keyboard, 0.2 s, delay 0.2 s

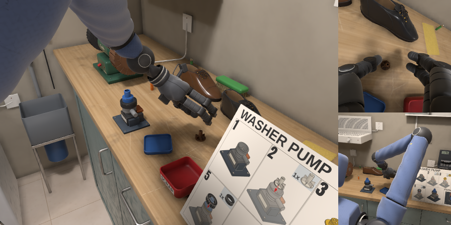R 90 465 723, 66 75 9, 51 -35 -79, 60, tips 0 -42 177, 15 40 178, -15 40 178. Base. Camera 559, -1 53 85, 100 2 0

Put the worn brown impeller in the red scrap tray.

> f21 w1 x23 thumb 0 10 0 index 0 -10 0 middle 0 -10 0
